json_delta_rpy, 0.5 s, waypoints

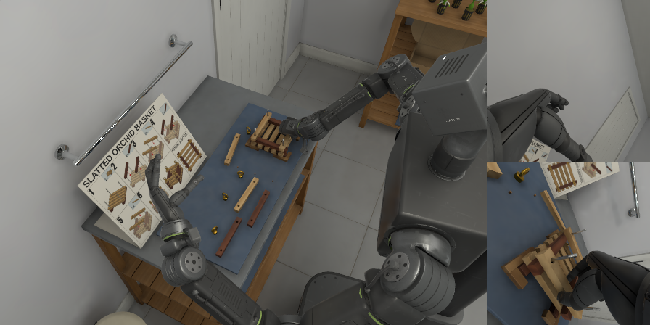R 423 -430 70, -2 -44 -90, 99 -14 5, 8, tips 12 25 104, 13 53 105, 6 38 52, -9 35 47, -18 35 43. L 567 116 510, -7 -99 15, -95 2 -30, 81, tips 13 10 103, 18 -89 104, 3 -89 105, -11 -90 102, -24 -88 86. Base. Camera 280 551 1195, 19 -57 -80, -95 -30 0

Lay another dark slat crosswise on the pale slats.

{"right": {"position": {"x": 4.4, "y": 45.5, "z": 39.0}, "rotation": {"roll": 8.4, "pitch": -1.1, "yaw": 0.5}, "grip": 0.29, "thumb": {"thumb_x": 0.8, "thumb_y": -10.9, "thumb_z": 0.0}, "index": {"index_x": 0.0, "index_y": 11.5, "index_z": 0.0}, "middle": {"middle_x": 0.0, "middle_y": -1.0, "middle_z": 5.0}, "ring": {"ring_x": 0.0, "ring_y": -0.9, "ring_z": 3.1}, "little": {"little_x": 0.0, "little_y": -1.5, "little_z": 4.0}}, "left": {"position": {"x": 0.2, "y": -0.5, "z": 0.0}, "rotation": {"roll": 0.0, "pitch": -0.1, "yaw": 0.0}}, "base": {"forward": -0.1, "left": 0.0, "turn_left": 0.0}}
